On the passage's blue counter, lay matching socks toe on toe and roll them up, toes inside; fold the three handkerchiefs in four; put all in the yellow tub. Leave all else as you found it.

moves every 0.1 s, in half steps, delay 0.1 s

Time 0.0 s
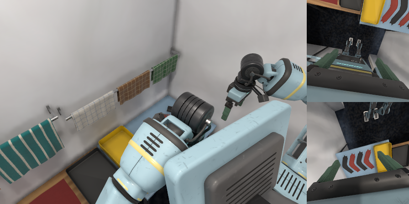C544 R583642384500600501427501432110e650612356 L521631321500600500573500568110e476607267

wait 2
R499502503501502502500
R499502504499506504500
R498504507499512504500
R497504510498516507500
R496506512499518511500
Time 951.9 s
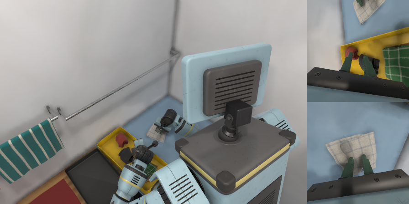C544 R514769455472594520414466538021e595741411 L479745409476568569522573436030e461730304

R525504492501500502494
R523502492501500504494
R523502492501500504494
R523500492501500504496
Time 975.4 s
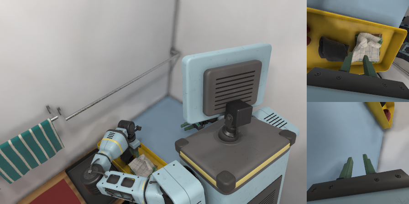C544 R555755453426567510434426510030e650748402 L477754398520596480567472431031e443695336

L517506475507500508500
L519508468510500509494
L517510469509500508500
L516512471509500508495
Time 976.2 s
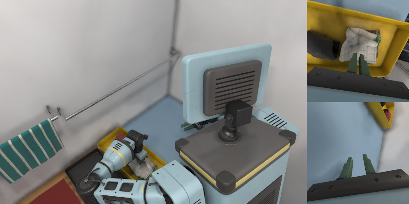C544 R555755453426567510434426510030e650748402 L484758387507599492569489428007e441696326

L515522476510500509500
L518526477510500509500
L516526478509500508497
L511526482509500508500
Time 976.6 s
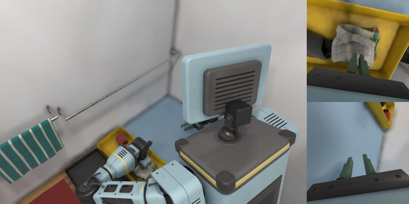C544 R555755453426567510434426510030e650748402 L488763382501600499569499428001e441698322

L508524487509500508500
L506522494
L503520497501500502500
L502516499
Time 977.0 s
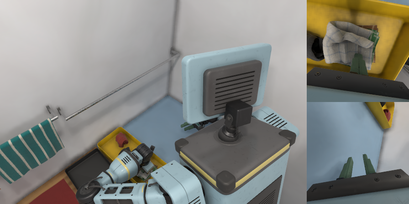C544 R555755453426567510434426510030e650748402 L489768380497600504569505428000e442700320

L500512500
L500510500
L500508500
L500506500
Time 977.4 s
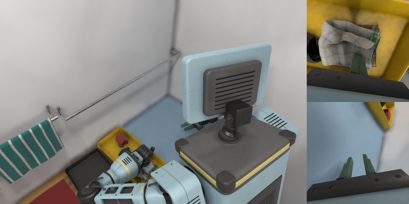C544 R555755453426567510434426510030e650748402 L489770380496600504569505428000e442702320

hold
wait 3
L500502500
L500504500
L500504500
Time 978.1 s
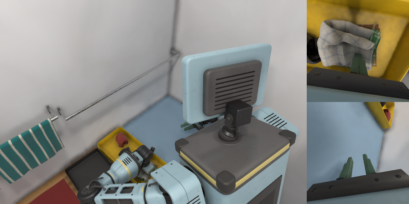C544 R555755453426567510434426510030e650748402 L489771380497600504569505428000e442702320

L499502503
L497502503
L495502504
L493502504
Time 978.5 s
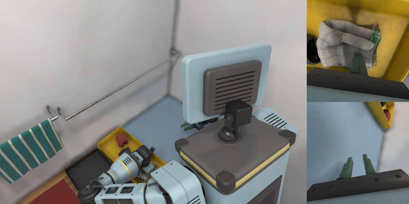C544 R555755453426567510434426510030e650748402 L489772380497600504569505428000e442702320

L492500507
L490500508
L492500507
L496502506
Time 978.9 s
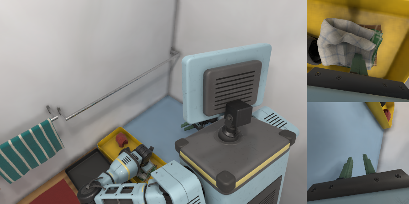C544 R555755453426567510434426510030e650748402 L488772381497600504569505428000e442702320

hold
hold
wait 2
L503500497
L508500491
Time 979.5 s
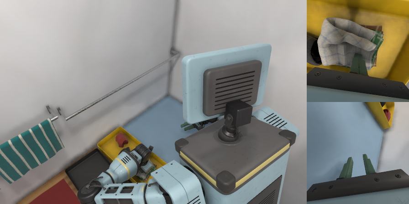C544 R555755453426567510434426510030e650748402 L487772382497600504569505428000e442702321

L509500490
L509502490
L508502493
L506500494
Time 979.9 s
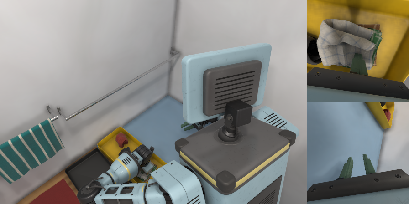C544 R555755453426567510434426510030e650748402 L489772380496600504569505428000e442702320

L506500494
L504502494
L503502497
hold
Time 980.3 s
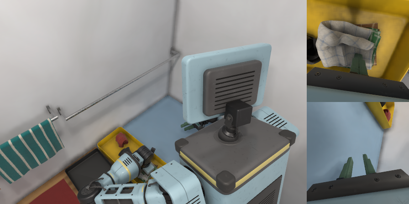C544 R555755453426567510434426510030e650748402 L490772379496600504569505428000e443703320

L502498499
L502496499
L500490500
L498488501500500500508
